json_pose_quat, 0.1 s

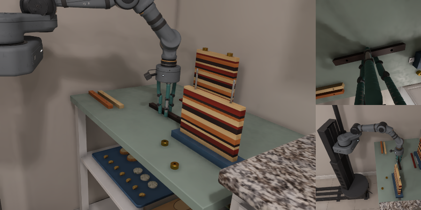R 626 144 15, 0 0 -100, 78 -62 0, 32. Base. Camera 312 -924 442, 24 91 -34, 97 -23 5
{"arm": {"position": [0.626, 0.144, 0.015], "rotation": [0.001, 0.900, 0.435, -0.001], "gripper": 0.032}, "base": [0.000, 0.000, 0.000]}

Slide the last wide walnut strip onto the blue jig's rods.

{"arm": {"position": [0.626, 0.144, 0.021], "gripper": 0.024}}
